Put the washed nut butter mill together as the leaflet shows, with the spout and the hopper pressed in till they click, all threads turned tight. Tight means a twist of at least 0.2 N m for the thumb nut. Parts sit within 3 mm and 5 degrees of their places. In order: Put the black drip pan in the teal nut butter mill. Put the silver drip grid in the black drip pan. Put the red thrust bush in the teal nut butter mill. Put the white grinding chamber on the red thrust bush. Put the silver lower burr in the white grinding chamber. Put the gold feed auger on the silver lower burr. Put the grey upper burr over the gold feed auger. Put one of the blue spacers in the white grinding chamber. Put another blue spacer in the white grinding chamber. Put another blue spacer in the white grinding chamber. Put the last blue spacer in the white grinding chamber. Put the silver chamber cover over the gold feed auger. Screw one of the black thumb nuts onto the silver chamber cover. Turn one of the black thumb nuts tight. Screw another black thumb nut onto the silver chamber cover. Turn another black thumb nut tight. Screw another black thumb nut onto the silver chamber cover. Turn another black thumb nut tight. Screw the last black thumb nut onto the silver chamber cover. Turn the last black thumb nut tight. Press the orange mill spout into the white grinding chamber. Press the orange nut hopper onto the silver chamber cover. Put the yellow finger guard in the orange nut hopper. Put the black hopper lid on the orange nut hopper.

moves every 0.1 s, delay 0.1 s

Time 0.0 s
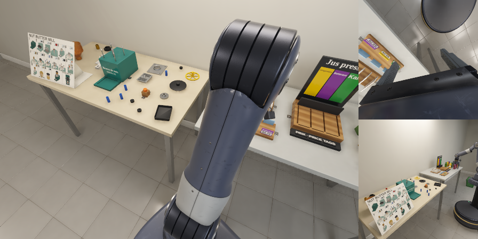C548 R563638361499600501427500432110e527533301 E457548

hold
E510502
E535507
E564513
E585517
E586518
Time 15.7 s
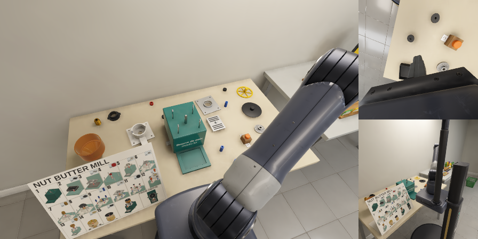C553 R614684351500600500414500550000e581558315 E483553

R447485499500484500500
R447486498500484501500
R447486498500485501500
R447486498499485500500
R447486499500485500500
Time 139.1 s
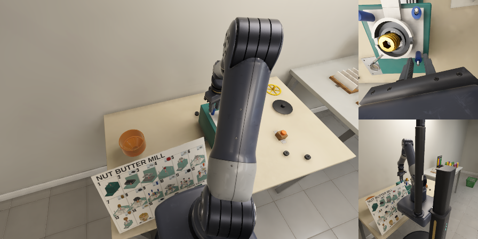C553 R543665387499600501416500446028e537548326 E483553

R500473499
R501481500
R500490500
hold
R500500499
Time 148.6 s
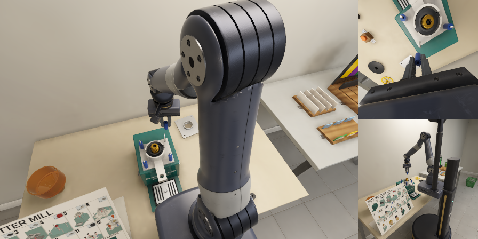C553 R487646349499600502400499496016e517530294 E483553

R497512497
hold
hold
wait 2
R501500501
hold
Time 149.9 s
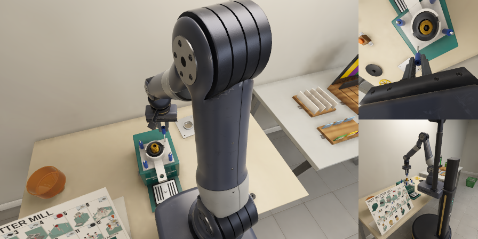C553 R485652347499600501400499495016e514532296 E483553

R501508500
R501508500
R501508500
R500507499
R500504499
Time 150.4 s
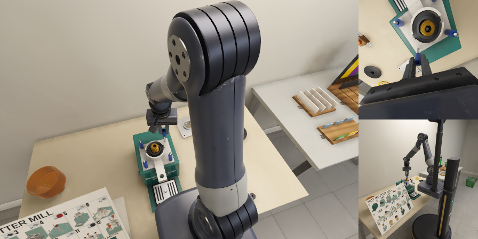C553 R486657347499600501400499495016e513533299 E483553

hold
hold
R501506500
R501513500
R500516500
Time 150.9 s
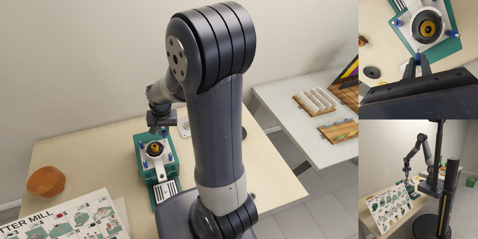C553 R485659347499600501400499495016e512534301 E483553

R500515500
R500515500
R500514500
R500510500
R500506500
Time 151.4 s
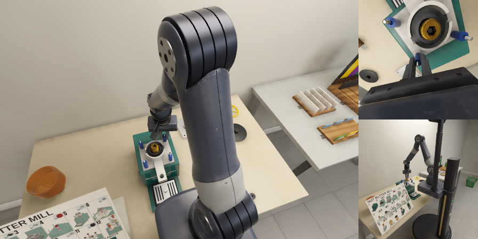C553 R485667347499600501400499495016e508537307 E483553

R500503500
hold
hold
R500500500
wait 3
R500500500500500500511
hold
hold
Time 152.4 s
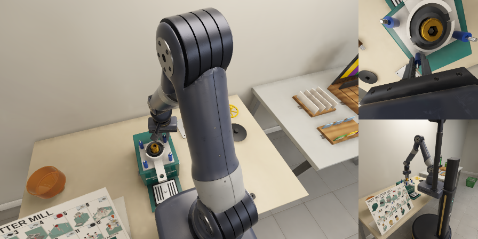C553 R485669347499600501400499495017e508538308 E483553

R501499499
hold
hold
hold
R501489500
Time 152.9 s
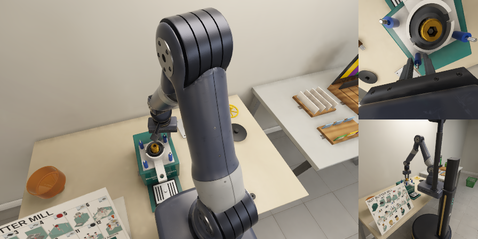C553 R485669347499600501400499495027e508538308 E483553

R501477500
R501470500
R502470502
R510483514500499500500
R519498528500498500500
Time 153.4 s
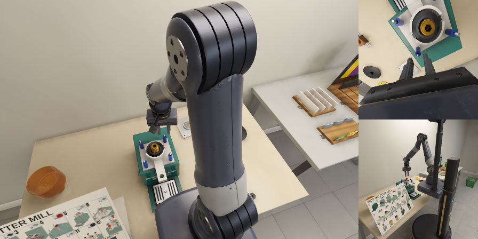C553 R486657348499600501400499495027e512533300 E483553

R523514537500498500500
R524526537500498500540
R524532537500497499540
R524533537500497499540
R524533537500498500535
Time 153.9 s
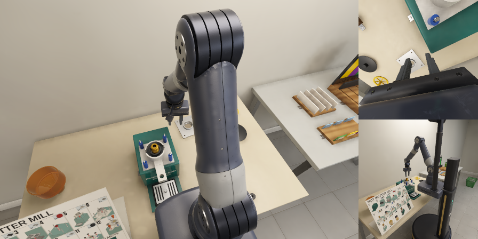C553 R498668368500600500400500490043e514541315 E483553

R523533535500498500500
R523535535500498500500
R522536535501497500500
R521538533
R518539528501498499500
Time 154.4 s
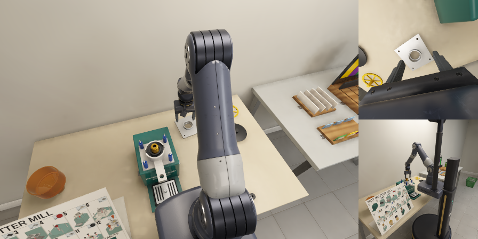C553 R510687387499600500401499486074e519558336 E483553

R512536518
R506528508
R502514501
R500504499
hold
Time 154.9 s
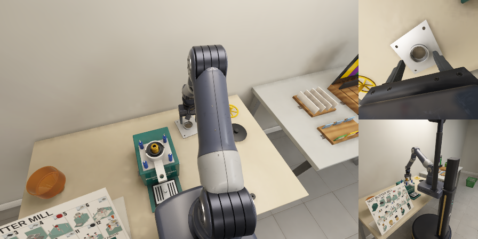C553 R514701394500600500401500485074e521573346 E483553

R500499499
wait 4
R500498499
hold
hold
hold
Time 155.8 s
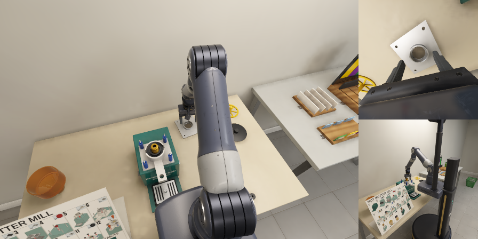C553 R514701394500600501401500485074e521573346 E483553

R500512500500500501500
R499523501
R500522501
R500514501
R500508499
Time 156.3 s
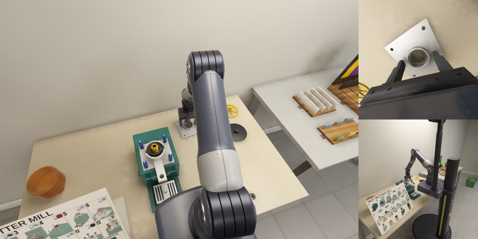C553 R514709394500600500401500485074e520578349 E483553

R500504499
hold
hold
hold
R501499500500500500478
hold
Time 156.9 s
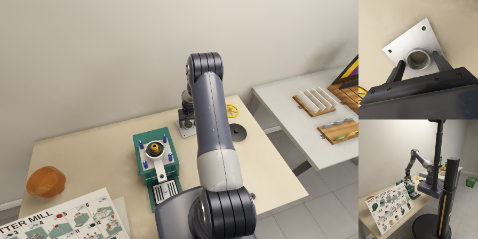C553 R514711394500600500401500485074e520580350 E483553

R500499499
hold
hold
hold
R501499499501500500492
hold
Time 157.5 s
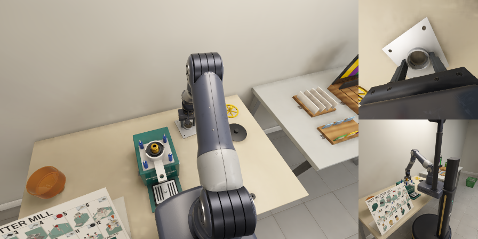C553 R514711395500600500401500485057e520580350 E483553

hold
R500484499
R500467499
R498453499500498500500
R494448497500496500500
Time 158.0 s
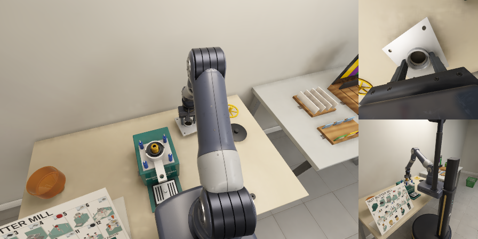C553 R514702394500600501401500484057e521575347 E483553

R488445495500493500500
R484449492499490500500
R479452490500486500500
R476456487500483500500
R476464485500482500500
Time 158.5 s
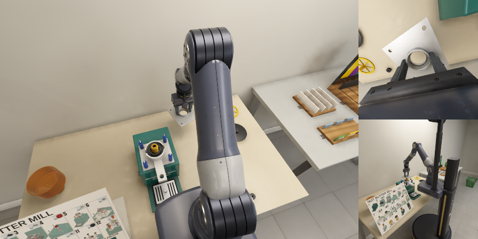C553 R505675390499600501406500466057e518556334 E483553

R476469484500482500500
R477474483500482500500
R478478482500482500500
R480480480499482500500
R481482479500482500500
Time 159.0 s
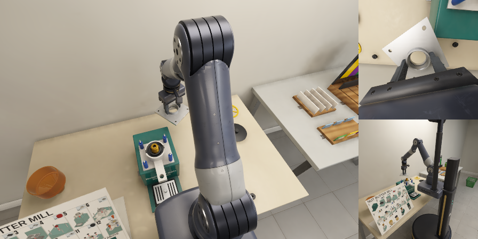C553 R492660381499600501423500436057e513546322 E483553

R482483478500481500500
R484484477500481500500
R485485477500482500500
R487485476500482500500
R488485474499481500500
